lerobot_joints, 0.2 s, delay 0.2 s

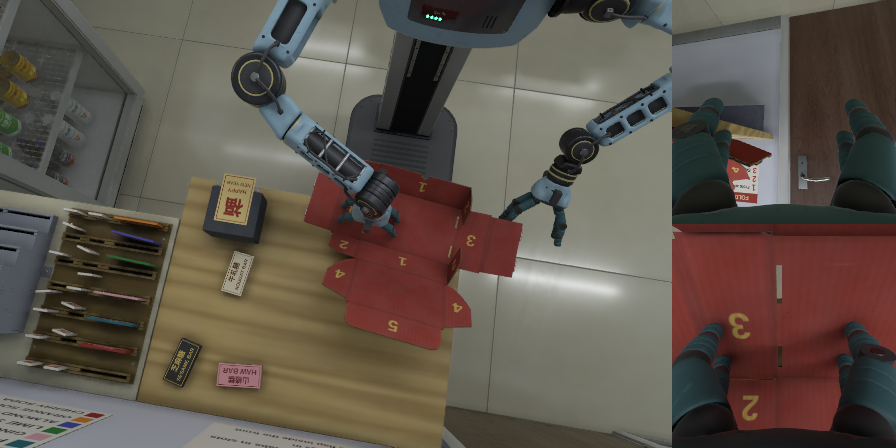R joints 71 31 -94 92 73 -77 -20, 462 -102 865, 0 -1 -100, 11 99 0, 112, tips 19 -66 131, 19 66 131, -19 66 131, -19 -66 131. L joints 2 81 -53 125 -14 -34 -2, 416 290 852, 73 -14 -67, 19 98 0, 112, tips 19 66 131, 19 -66 131, -19 -65 131, -19 66 131. Torso joints 757. Base. Camera 714 -137 1919, -21 -4 -98, -16 99 0
{"right_j1.pos": 71.2, "right_j2.pos": 30.9, "right_j3.pos": -94.4, "right_j4.pos": 91.8, "right_j5.pos": 72.8, "right_j6.pos": -76.9, "right_j7.pos": -20.3, "right_grip.pos": 100, "right_thumb_x.pos": 18.7, "right_thumb_y.pos": -65.9, "right_thumb_z.pos": 130.6, "right_index_x.pos": 18.6, "right_index_y.pos": 66.0, "right_index_z.pos": 131.1, "right_middle_x.pos": -18.6, "right_middle_y.pos": 66.0, "right_middle_z.pos": 131.2, "right_ring_x.pos": -18.6, "right_ring_y.pos": -66.2, "right_ring_z.pos": 131.2, "left_j1.pos": 2.2, "left_j2.pos": 80.9, "left_j3.pos": -53.2, "left_j4.pos": 125.0, "left_j5.pos": -13.7, "left_j6.pos": -34.3, "left_j7.pos": -2.5, "left_grip.pos": 100, "left_thumb_x.pos": 18.6, "left_thumb_y.pos": 66.2, "left_thumb_z.pos": 130.8, "left_index_x.pos": 18.6, "left_index_y.pos": -66.0, "left_index_z.pos": 130.8, "left_middle_x.pos": -18.6, "left_middle_y.pos": -65.5, "left_middle_z.pos": 131.1, "left_ring_x.pos": -18.6, "left_ring_y.pos": 66.1, "left_ring_z.pos": 131.1, "t1.pos": 757.2, "forward.pos": 0.0, "left.pos": 0.0, "turn_left.pos": 0.0}

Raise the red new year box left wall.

{"right_j1.pos": 70.9, "right_j2.pos": 29.9, "right_j3.pos": -95.2, "right_j4.pos": 90.7, "right_j5.pos": 72.3, "right_j6.pos": -77.3, "right_j7.pos": -20.7, "right_grip.pos": 91, "right_thumb_x.pos": 18.6, "right_thumb_y.pos": -64.2, "right_thumb_z.pos": 131.2, "right_index_x.pos": 18.6, "right_index_y.pos": 59.2, "right_index_z.pos": 133.6, "right_middle_x.pos": -18.6, "right_middle_y.pos": 61.8, "right_middle_z.pos": 132.9, "right_ring_x.pos": -18.6, "right_ring_y.pos": -63.8, "right_ring_z.pos": 132.0, "left_j1.pos": 17.4, "left_j2.pos": 85.2, "left_j3.pos": -51.6, "left_j4.pos": 130.9, "left_j5.pos": 32.4, "left_j6.pos": -28.1, "left_j7.pos": -48.5, "left_grip.pos": 100, "left_thumb_x.pos": 18.6, "left_thumb_y.pos": 65.6, "left_thumb_z.pos": 130.6, "left_index_x.pos": 18.6, "left_index_y.pos": -66.1, "left_index_z.pos": 130.7, "left_middle_x.pos": -18.6, "left_middle_y.pos": -66.2, "left_middle_z.pos": 130.3, "left_ring_x.pos": -18.6, "left_ring_y.pos": 66.1, "left_ring_z.pos": 131.1, "t1.pos": 756.6, "forward.pos": 0.0, "left.pos": -0.1, "turn_left.pos": 0.0}
